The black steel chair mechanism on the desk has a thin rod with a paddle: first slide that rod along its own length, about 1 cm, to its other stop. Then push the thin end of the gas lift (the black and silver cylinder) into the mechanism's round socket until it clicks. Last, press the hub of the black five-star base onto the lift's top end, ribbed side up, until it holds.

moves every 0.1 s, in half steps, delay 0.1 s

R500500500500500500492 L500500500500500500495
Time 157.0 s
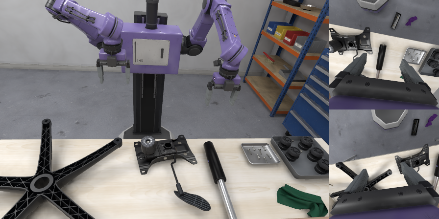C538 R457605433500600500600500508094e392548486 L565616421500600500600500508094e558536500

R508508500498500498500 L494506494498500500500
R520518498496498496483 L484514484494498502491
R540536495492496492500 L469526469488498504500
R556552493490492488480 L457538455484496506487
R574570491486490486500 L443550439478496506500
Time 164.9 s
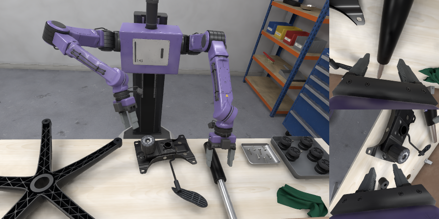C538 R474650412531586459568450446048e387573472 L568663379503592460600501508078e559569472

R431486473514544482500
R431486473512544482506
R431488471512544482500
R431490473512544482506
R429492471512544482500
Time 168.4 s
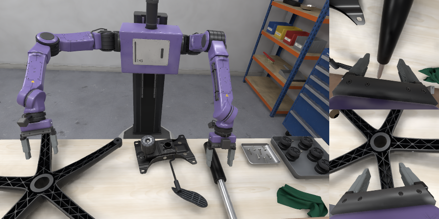C538 R396657375519584449406500466081e370590483 L568663379503592460600501508078e559569472

L502554476500500500492
L503566472500500500489
L503564474
L502550478
L502530486
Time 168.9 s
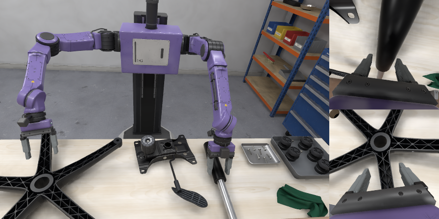C538 R396657375518584449406500466081e370590483 L568673375502592460600501508064e559580469

hold
hold
hold
L500500502500500500460
L500500502500500500460
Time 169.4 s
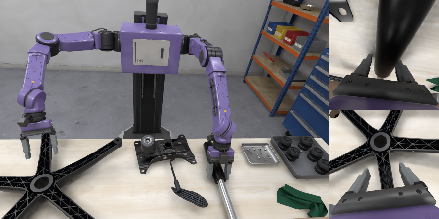C538 R396657375519584449406500466081e370590483 L568677373503592460600501508064e559585468

L500498500500500500460
L500500500500500500490
L500496502500500500490
L498482506500500500490
L498464512
L498434520
L497404528500498502500
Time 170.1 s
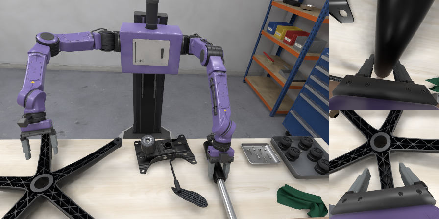C538 R396658375518584449406500466081e370590483 L568676374502592460600501508053e559583468

L489382538502494508500
L479380542506490518500
L467394539511486528500
L461414535515482536500
L459430529517480538500
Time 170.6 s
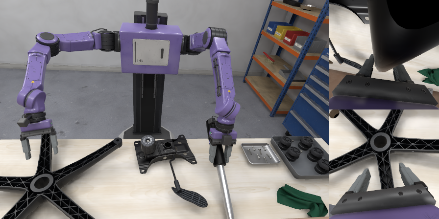C538 R396657375519584449406500466081e370590483 L566656381497593463599508513051e560564475

L456434525517480540490
L457436527517478540490
L455434527519478540490
L455434527519478538500
L454436525521478536500
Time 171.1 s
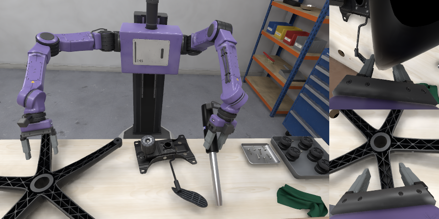C538 R396658375518584449406500466081e370590483 L557644387477594474590531530050e565560478

L454438525523478536500
L454438525525480536500
L452440525527480535500
L452440525527480533500
L452442525529480533500
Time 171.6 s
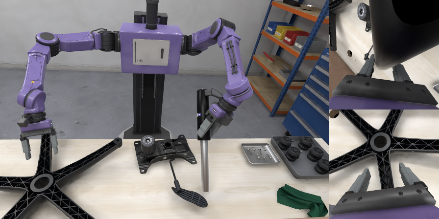C538 R396658375518584449406500466081e370590483 L548633392457589486575544550050e568559480

L450442523529480531500
L450442523531482531500
L450442523531482531500
L452444523533484529500
L452444523535484529500
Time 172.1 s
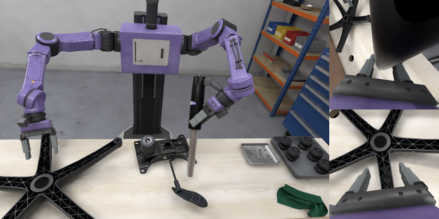C538 R396658375518584449406500466081e370590483 L538624397440580499557544569050e570560480

L450446523537484527500
L450446523537486527500
L448446521537486527500
L448448521539488525500
L448450521541488525500
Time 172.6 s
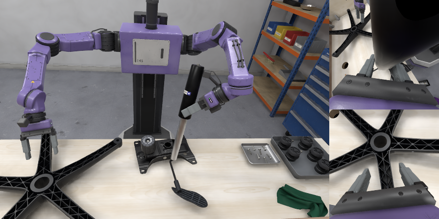C538 R396658375518584449406500466081e370590483 L528614402426566511541532585050e570562478

L450452521540490523500
L450452521540492523500
L452458519538494521500
L456474517534494517500
L464498513526496515500
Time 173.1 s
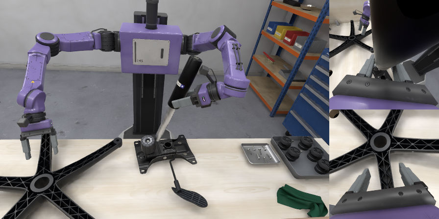C538 R396658375518584449406500466081e370590483 L517605406416548523532510594050e570566476

L478518508516496510500
L490528506
L498522504
L502510504
hold
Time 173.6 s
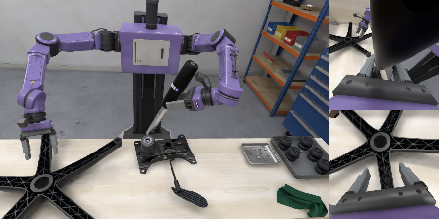C538 R396658375518584449406500466081e370590483 L512608407412540527529500596050e569569475

hold
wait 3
L500492504
hold
hold
L500494504502500504500
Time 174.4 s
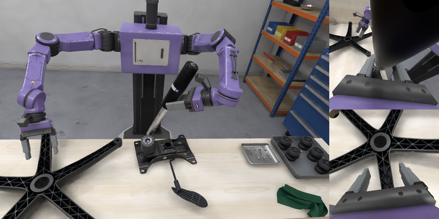C538 R396658375519584449406500466081e370590483 L512609407412540527529500596050e569569475

hold
hold
hold
L502492506498498498500
L504490510498494494500
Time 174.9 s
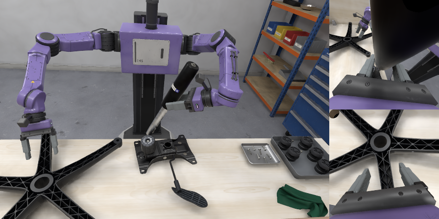C538 R396658375518584449406500466081e370590483 L512609408412539527529499596050e570570475

L506486516498490490500
L508484520498486486500
L510486520500482482500
L510488518498480480500e495430544
L512492512498478478500e487434542
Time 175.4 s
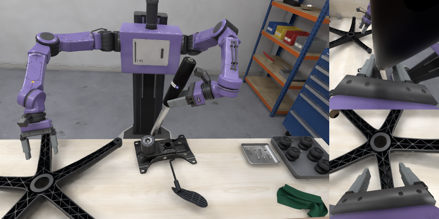C538 R396658375519584449406500466081e370590483 L514608410414548518520499598050e571560480

L512494504498478476500e481442538
L512498496498476476500e481454530
L512502490498476478500e478464524
L510506486498480480500e476474516
L510506484498482484500e478482510
